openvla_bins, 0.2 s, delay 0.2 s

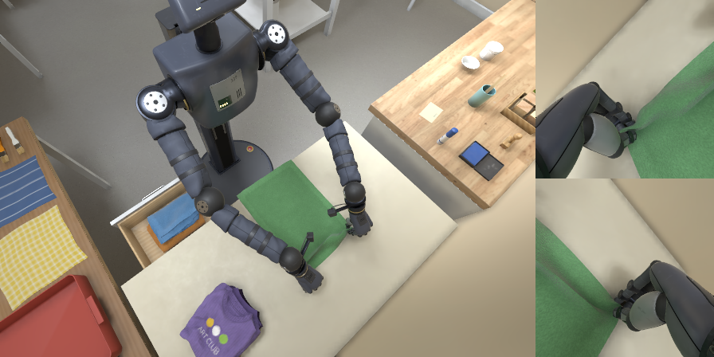R 151 364 958, -7 36 93, 82 55 -15, 0, tips 16 34 125, 22 51 126, 4 45 124, -13 47 122, -28 49 109. L 335 210 1029, -3 37 93, -51 -80 31, 0, tips 16 -31 123, 22 -47 125, 4 -45 124, -13 -47 122, -28 -49 109. Base. Camera 1839, 2 -38 -92

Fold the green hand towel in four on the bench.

128 128 128 128 128 128 0 128 128 128 128 128 128 128 128 128 128 128 128 128 128 128 127 127 128 128 128 128 0 128 128 128 128 128 128 128 128 128 128 128 128 128 128 128 128 128 128
